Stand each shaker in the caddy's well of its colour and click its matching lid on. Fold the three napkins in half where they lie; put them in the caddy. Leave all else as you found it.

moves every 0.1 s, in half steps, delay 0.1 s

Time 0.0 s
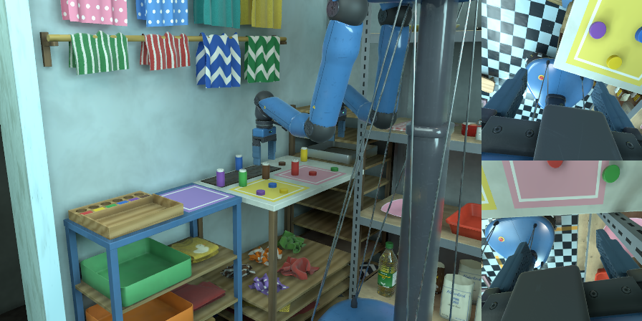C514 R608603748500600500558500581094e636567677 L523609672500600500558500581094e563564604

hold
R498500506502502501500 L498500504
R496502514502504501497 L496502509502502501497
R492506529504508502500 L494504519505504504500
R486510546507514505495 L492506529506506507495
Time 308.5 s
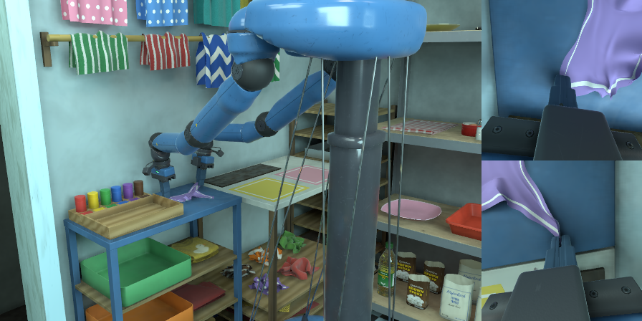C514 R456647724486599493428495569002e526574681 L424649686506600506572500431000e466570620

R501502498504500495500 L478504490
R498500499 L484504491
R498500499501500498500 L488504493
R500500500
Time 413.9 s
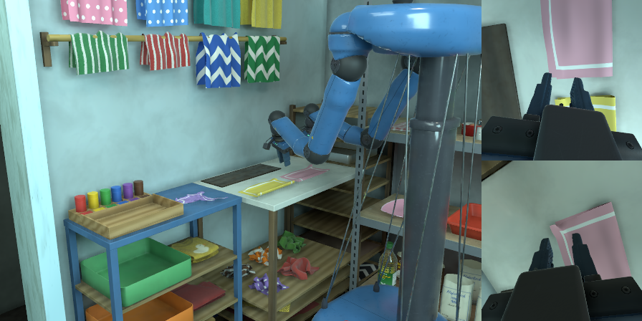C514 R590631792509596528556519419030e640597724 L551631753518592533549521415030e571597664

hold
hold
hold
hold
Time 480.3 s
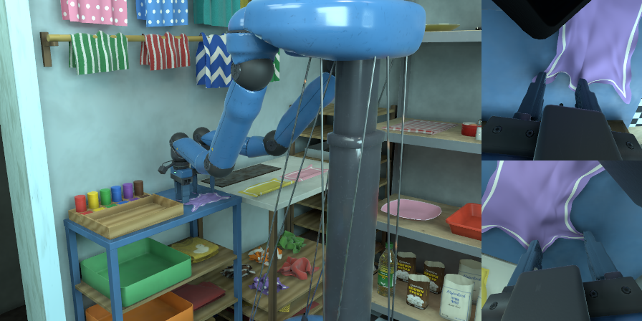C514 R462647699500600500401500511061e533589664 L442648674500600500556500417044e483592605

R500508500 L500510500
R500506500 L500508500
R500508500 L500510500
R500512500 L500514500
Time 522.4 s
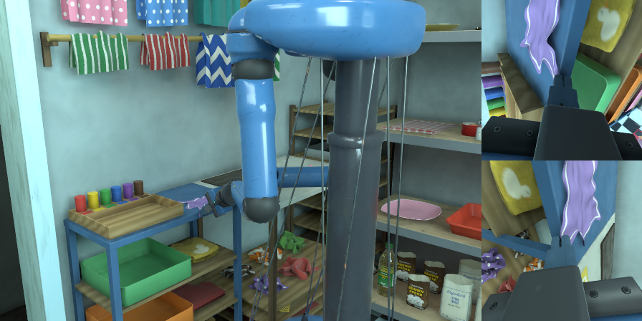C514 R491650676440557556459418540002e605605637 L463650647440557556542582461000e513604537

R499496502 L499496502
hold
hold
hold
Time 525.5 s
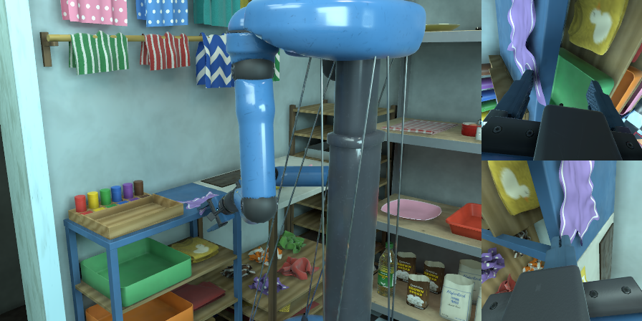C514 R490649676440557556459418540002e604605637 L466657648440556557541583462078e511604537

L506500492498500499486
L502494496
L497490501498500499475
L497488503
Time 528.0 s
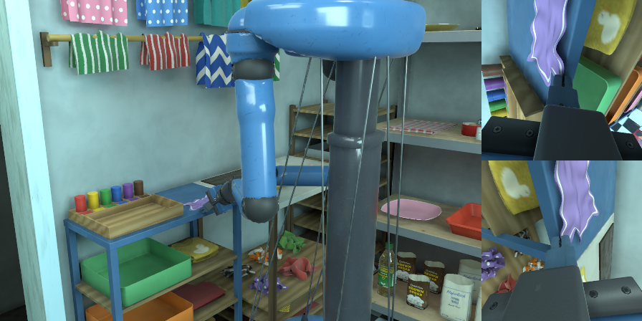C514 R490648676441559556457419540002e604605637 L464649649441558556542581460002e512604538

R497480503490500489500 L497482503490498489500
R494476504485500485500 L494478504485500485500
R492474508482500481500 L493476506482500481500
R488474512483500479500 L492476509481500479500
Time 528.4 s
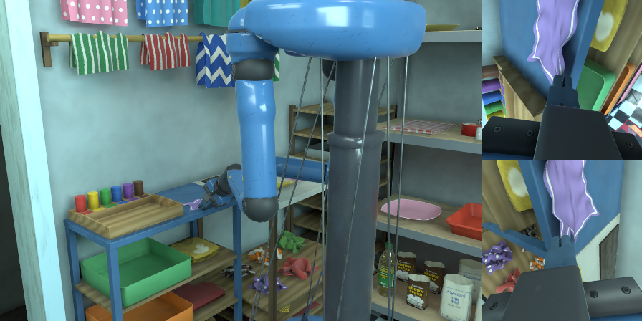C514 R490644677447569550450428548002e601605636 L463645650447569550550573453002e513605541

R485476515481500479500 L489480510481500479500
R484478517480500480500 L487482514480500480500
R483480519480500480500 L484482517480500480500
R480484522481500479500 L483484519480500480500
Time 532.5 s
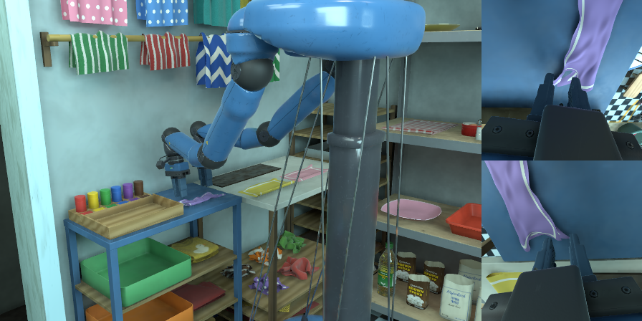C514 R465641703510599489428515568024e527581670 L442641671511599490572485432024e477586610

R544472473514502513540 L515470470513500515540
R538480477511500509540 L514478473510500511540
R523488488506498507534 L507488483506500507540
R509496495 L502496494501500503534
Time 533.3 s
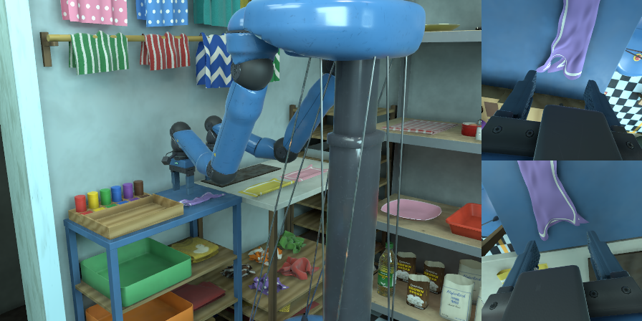C514 R474635698500600499427500568070e542595661 L445636665500600500573500431070e485596598

hold
hold
hold
L500500500500504500477
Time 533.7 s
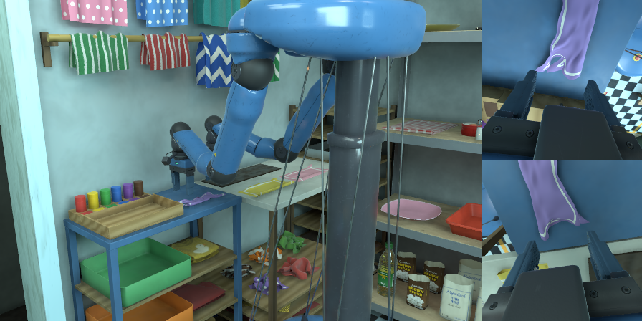C514 R474635698500600499427500568070e542595661 L445636665500600500573500431070e485596598

L500504500500510500500
L501508503500518500500
L501510503500524500500
L501510503500528500500
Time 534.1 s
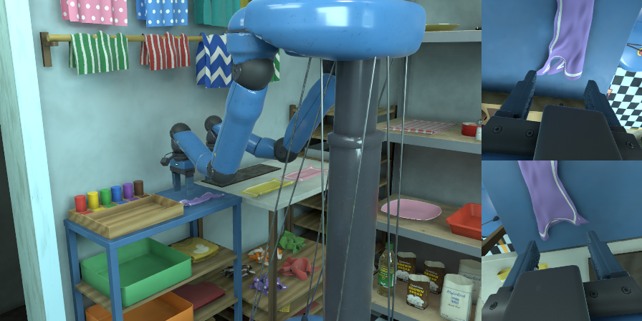C514 R474635698500600499427500568070e542595661 L445637665500600500565500424065e485596598

L501512503500528500500
L501512503500528500500
L501512503500530500500
L500512504502530501500
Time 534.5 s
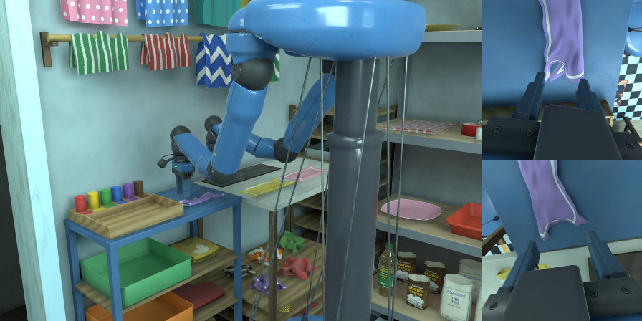C514 R474635698500600499427500568070e542595661 L445640666500600500547500412047e485596599

L500510504502528501500
L501510503500528500500
L502510501500528500500
L502508501500528500500
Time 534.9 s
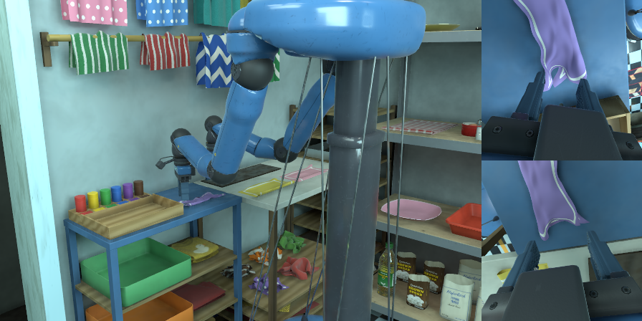C514 R474635698500600499427500568070e542595661 L445642667500600500526500403047e486596599

L499510502500526500500
L499516502500516500500
L501522503
L502520501501500498500
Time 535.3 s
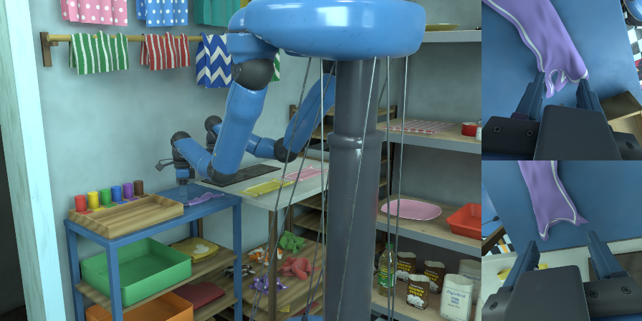C514 R474635698500600499427500568070e542595661 L445646667500600500511500401047e486596599

L500514500502500496500
L501512498
L500510500
L500510500
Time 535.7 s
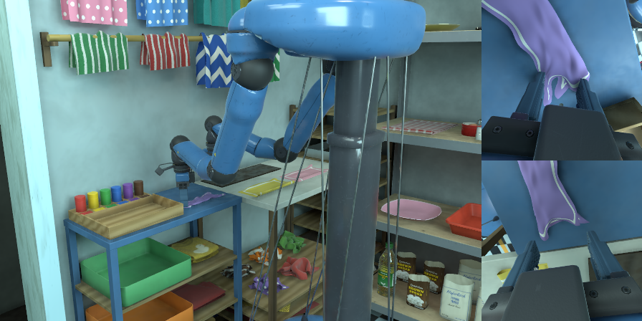C514 R474635698500600499427500568070e542595661 L445649667502600501511500401047e485596599

L500512500
hold
hold
L501512498
L504512495
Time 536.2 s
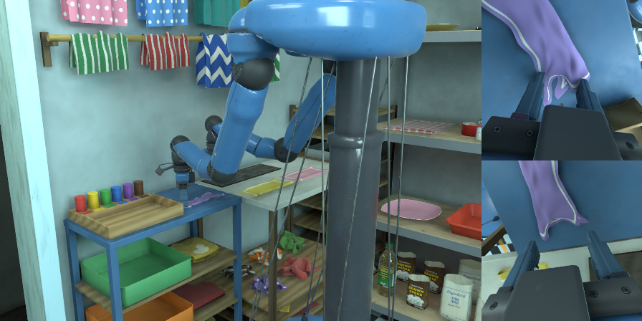C514 R474635698500600499427500568070e542595661 L445649667502600501511500401047e485596599

L507512494
L510512491
L514512489
L514512489
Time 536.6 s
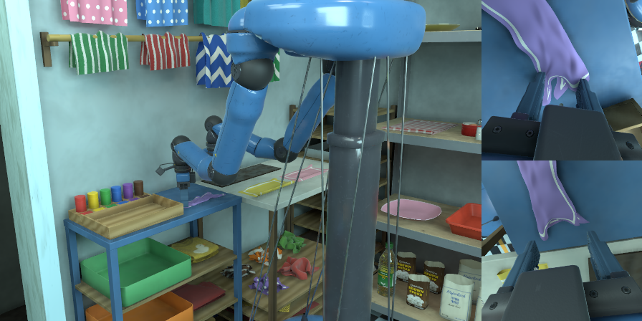C514 R474635698500600499427500568070e542595661 L446649667501600501511501401046e486596598

L514512489
L514512489
L513512490
R500500500500500500489
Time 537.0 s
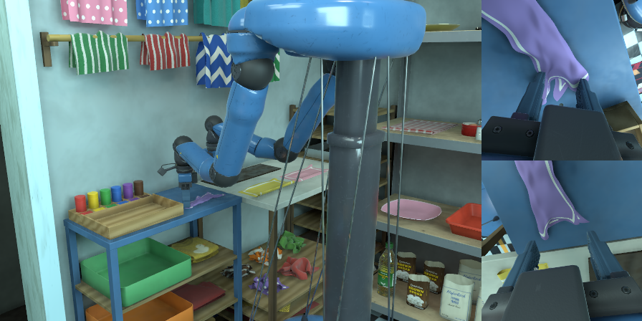C514 R474635698500600499427500568070e542595661 L448649665501600501511501401046e487597596

L507506494498498499500
R500502500500498500500 L505500493499498502500
R500504500500496500500 L503490497499500502497
R501506498500492500500 L501482498500500500490
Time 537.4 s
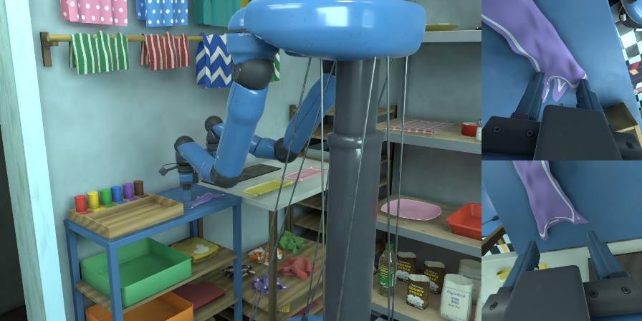C514 R474636698500600499426500568062e542595661 L448649664500600500511500401047e488598595

R501506498500490500500 L498476499500498500490
R501508498500488500500 L497478497500496500500
R502510496500488500500 L496484498500486500515
R502510496500488500500 L496492498500476500510
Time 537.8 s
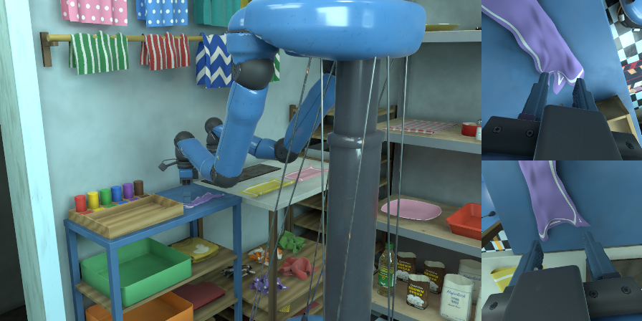C514 R474637698500600499421500561059e543595661 L448644664500600500514500401037e488598596

R501510498500486500500 L496494498500470500500
R501510498500486500500 L496496498500470500500
R501510498500488500500 L494496498500470500500
R501508498500488500500 L495496496500470500500
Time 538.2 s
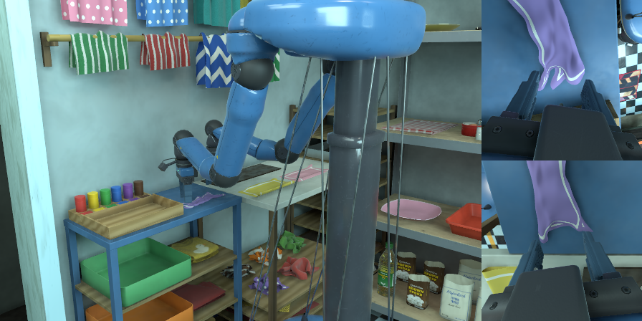C514 R474640697500600499415501553059e543595660 L447643664500600500536500407056e488598596

R503506499502490501500 L495494496500472500500
R503506499502492501500 L495496496500472500500
R501504498500494500500 L494496498500478500500
L496498498500488500500
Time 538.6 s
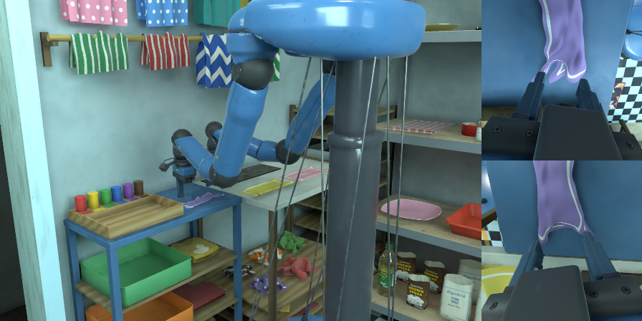C514 R474641697500600500412500547059e544596660 L446642663500600500555500417047e487598596

R500500500500498500500
hold
hold
L490504502491500492500
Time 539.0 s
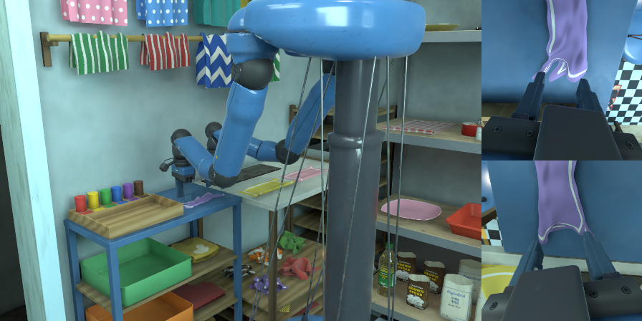C514 R474641697500600500411500546059e544596660 L446642663500600500558500418047e487598596

L481510505480498485500
L485512504479498484500
L495514502478500486500
L500512500483500488500
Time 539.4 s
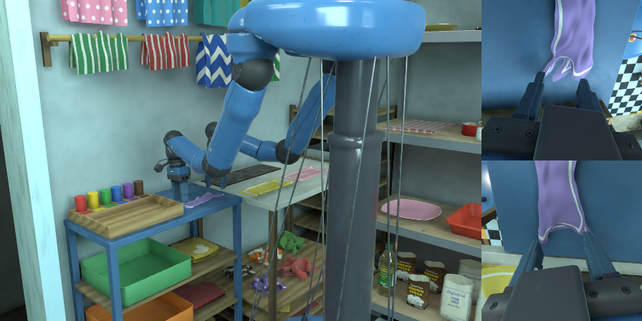C514 R474642697500600500411500546059e544596660 L443644664510599487558483420047e481592603

L500510500489500491500
L501510498
L500510500
L500508500
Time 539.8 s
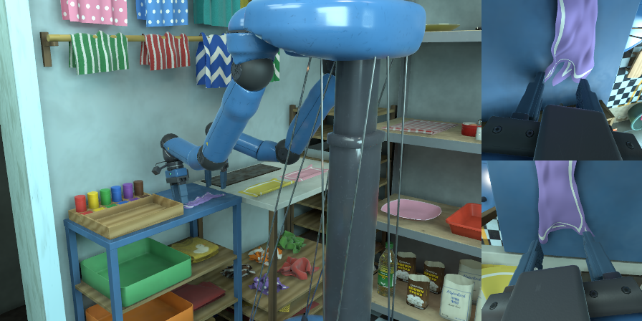C514 R474641697500600500411500546059e544596660 L443647664516597480557474422046e477587609

L501510498
hold
L501510498498500499500
L503510497498494499500
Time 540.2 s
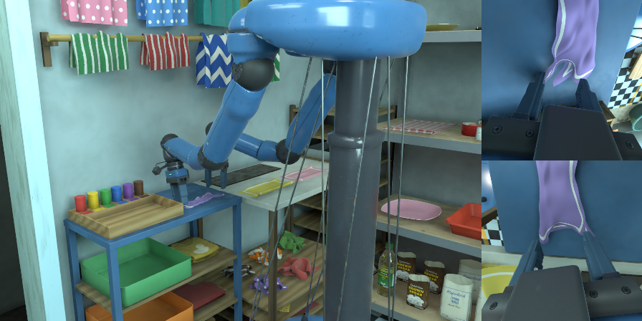C514 R475641697500600500411500546059e544596660 L443647664515597480557475421046e477587608

L504510495498488499500
L508510492498484499500
R498500499 L511510490499478497500
R498500499 L513510486497474497500
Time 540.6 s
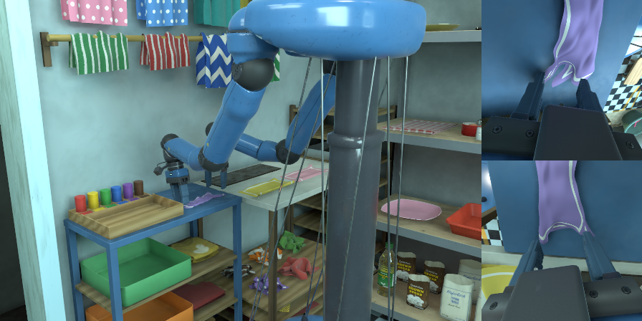C514 R475641697500600500411500546059e544596660 L443647664516597482564476427047e478588608

L513510484497472497500
L513510484497472497500
L513510486496474498500
L512510488496476498500
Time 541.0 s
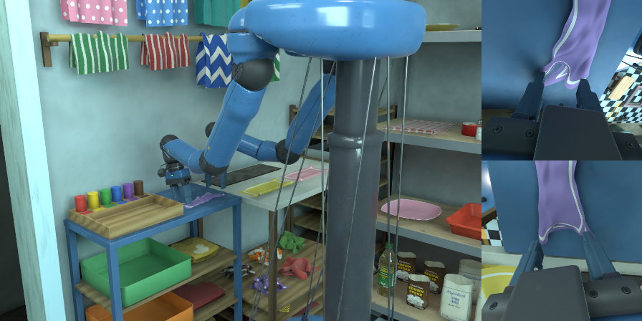C514 R474641697500600500411500546059e544596660 L445647662520597486578476442047e479590604

L511508490497480497500
L508508491497488497500
L505508493497494497500
L503504493497498497500
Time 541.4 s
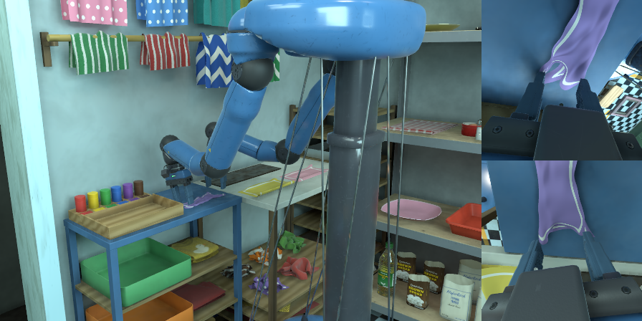C514 R474641697500600500411500546059e544596660 L447647661521597489584476451047e480592602

L503498493497502497500
L502490496
L500482500500502500500
L500480500505508509500
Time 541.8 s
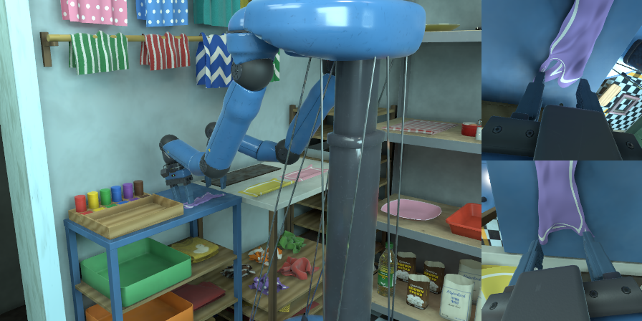C514 R474642697500600500411500546059e544596660 L447646661522597488583474451047e479592602

L502482501509518515500
L502486501512522518500
L499492502514522519488
L497498503514524517500
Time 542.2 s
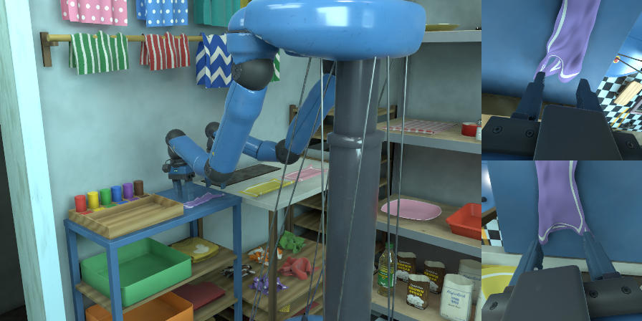C514 R474641697500600500411500546059e544596660 L447642661510599493578488439047e483595599

L494500504513524515500
L496500505509514510500
L499500502503504503500
hold
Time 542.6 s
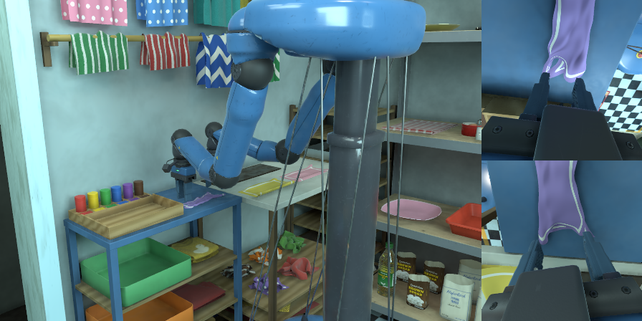C514 R474641697500600500411500546059e544596660 L446642662500600500570500428035e487598595

hold
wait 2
R500510500500496500505 L496508500500512500497
R502518501500492500500 L492518499498522499500
R502522501 L494522499498516499507
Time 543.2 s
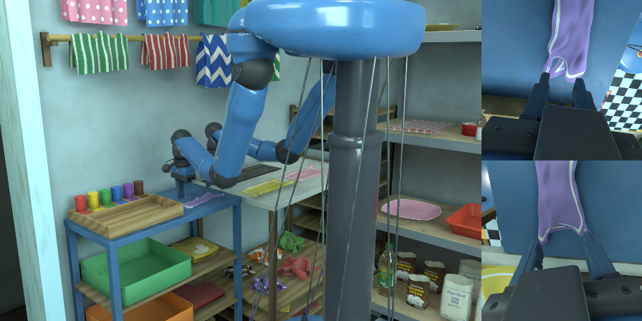C514 R474642697500600500410500544059e544596660 L446643662500600500567500426035e487598595

R500520500 L499520502
R500516500 L502516501
R500514500500500500497 L500514500
R500512500 L500512500
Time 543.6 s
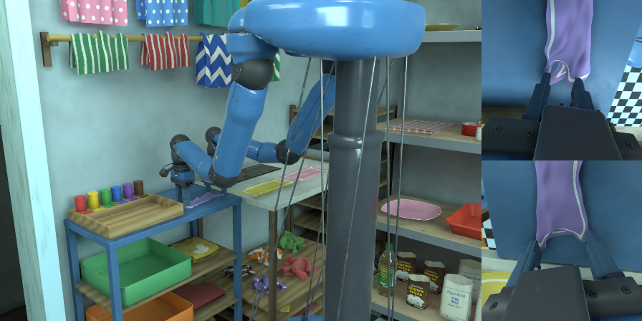C514 R474647697500600500409500542064e544596659 L445647662501600499561499421032e487598595

R500510500 L501510498
R500510500 L500510500
R500510500 L501514498
R500514500 L501516498
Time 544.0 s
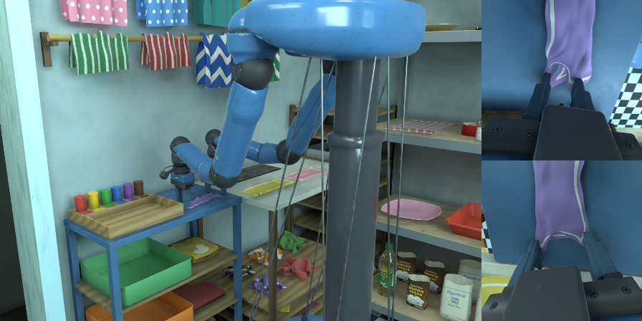C514 R474649697500600500409500542061e544596659 L445649662500600500562500421031e487598595

R500516500 L501520498
R500518500
L501522498498500499504
L500522500
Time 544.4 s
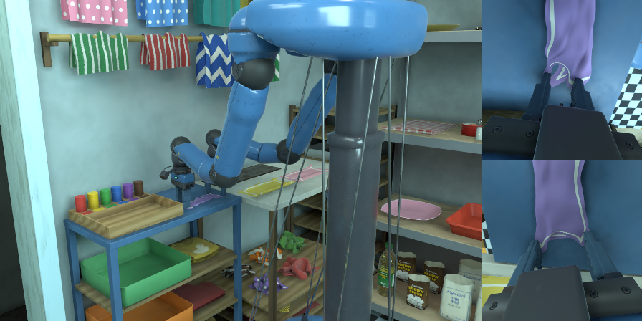C514 R474649697500600500409500542061e544596660 L445649662500600500562500421032e487598595

L497522501498498499500
L497522501498496499500
L498522499498496499505
L498522499498496499500
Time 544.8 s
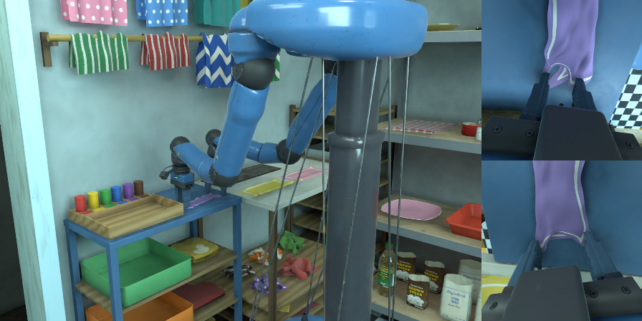C514 R474649697500600500409500542061e544596660 L445649662500600500563500422036e486597595

L498522499498494499500
hold
L498522499498496499504
L497522501498494499500
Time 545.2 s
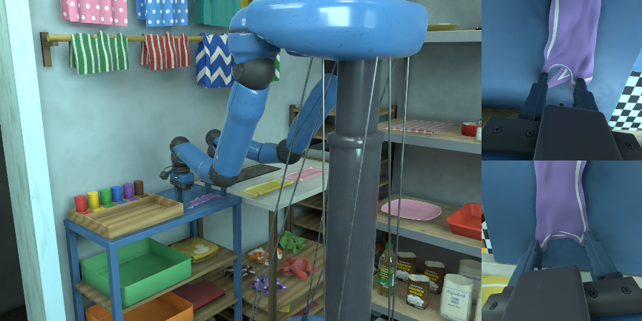C514 R474649697500600500409500542061e544596660 L444649662500600500565500424040e486597595

L498522499498494499500
L496522498498494499500
L496522498498494499504
L496522500
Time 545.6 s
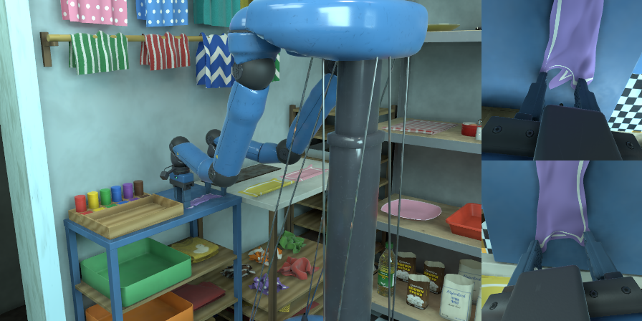C514 R474649697500600500409500542061e544596660 L444649663500600500567500426044e486597596

L496522498498494499500
hold
L496522498498494499504
L496522500
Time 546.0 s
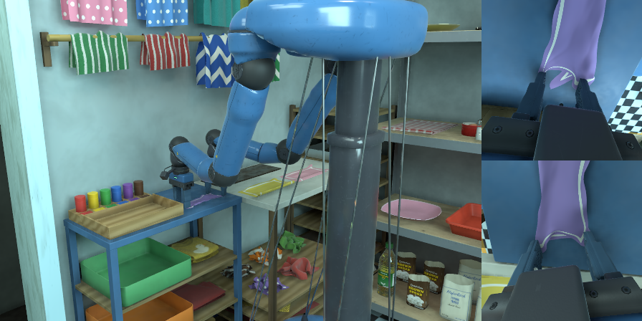C514 R474649697500600500409500542061e544596660 L444649663500600500570500428048e486597596

L496522498498494499500
hold
L496522498498494499503
L494522499498494499500
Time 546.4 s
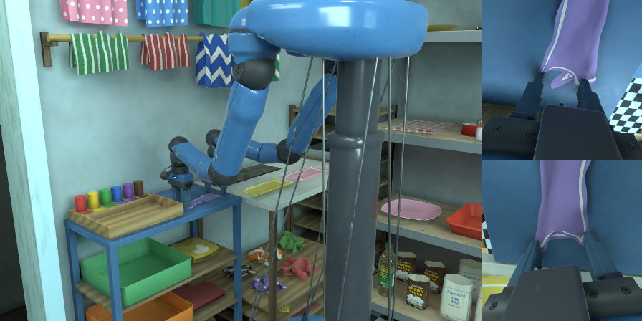C514 R474649697500600500409500542061e544596660 L443649663500600501572500430051e486597596

L494522499498494499500
L494522498498494499500
L494522498498494499504
L494522499498494499500
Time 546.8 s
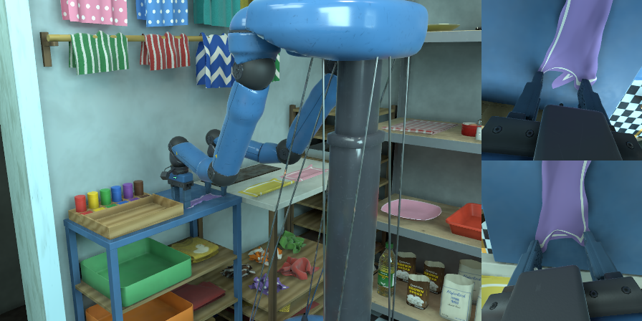C514 R474649697500600500409500542061e544596660 L443649663500600501574500433054e485597596

L494522498497494501500
L494522498498494499500
L494522498498494499504
L494522498498494499500
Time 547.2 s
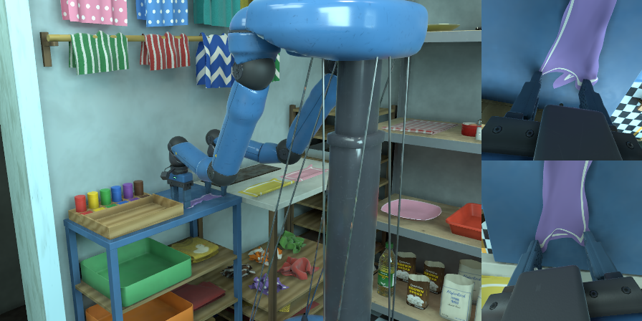C514 R474649697500600500409500542061e544596660 L442649663500600501576500435057e485597597

L494522498498494499500
L494522498498494499500
L494522498497494501500
L494522498
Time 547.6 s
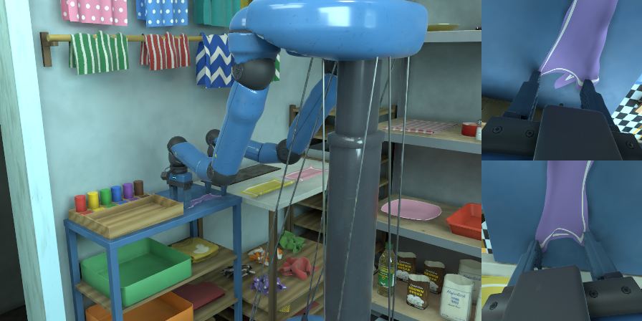C514 R474649697500600500409500542061e544596660 L442649663500600500578500437059e485596597

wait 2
L494516498
L494510498500498500500
L494502498
L496494498
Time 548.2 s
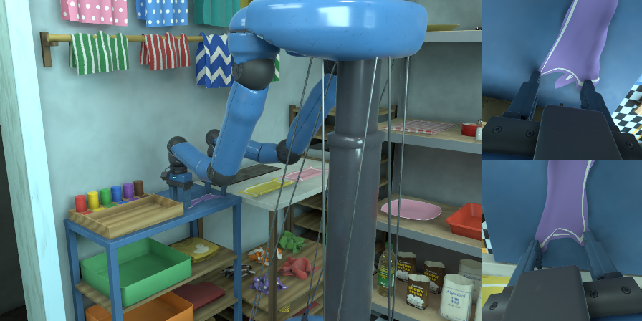C514 R474649697500600500409500542061e544596660 L442649663500600501578500438059e485597596

L498488499
L500484500500500500488
L503480499500508500500
L506478496500516500476
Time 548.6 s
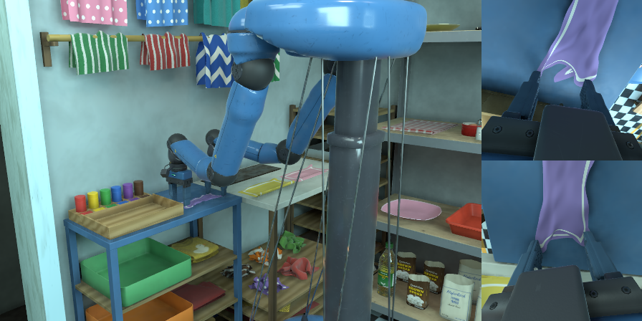C514 R474649697500600500409500542061e544596660 L442646663500600501578500438059e485597596

L509488495498520499500
L509498495498520499464
L509502493500520500500
L509502495500518500500
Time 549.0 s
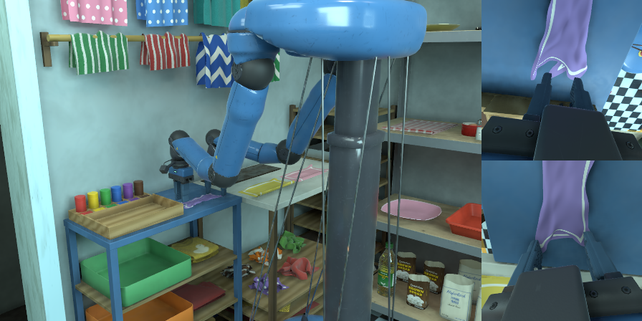C514 R474649697500600500409500542061e544596660 L444643661500600500568500427023e486598595

L505502498500512500500
hold
hold
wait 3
L496504505
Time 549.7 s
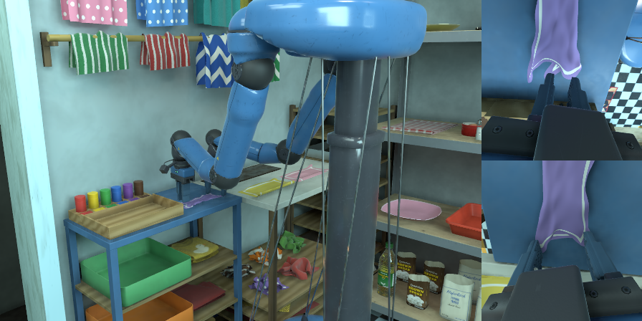C514 R474649697500600500409500542061e544596660 L445643660500600501562501422023e487598594

hold
hold
hold
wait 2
L497510501498498499500
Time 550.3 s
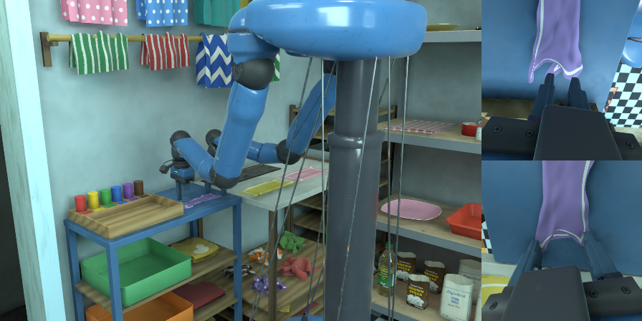C514 R474649697500600500409500542061e544596660 L445643661500600501562501422023e487598594

L497518503
L497520503
L499518502
L499516502
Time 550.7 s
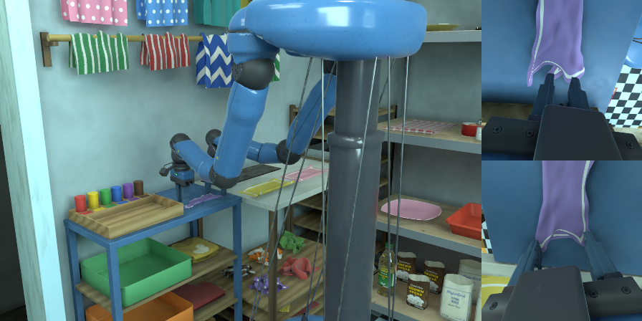C514 R474649697500600500409500542061e544596660 L445646661500600500563500422023e487598594

L499516502
L497514501
L497514501
L497512501
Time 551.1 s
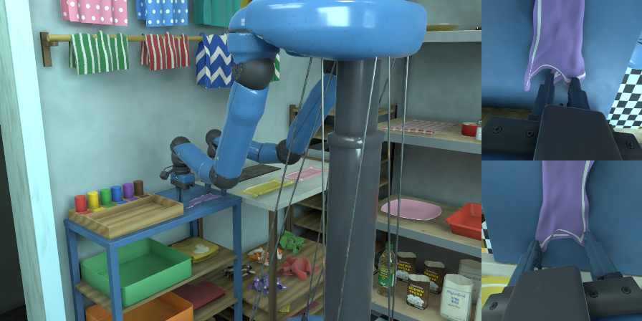C514 R474649697500600500409500542061e544596660 L445649661500600500563500422022e487598594

L499514502
L499518502
L497520501
hold
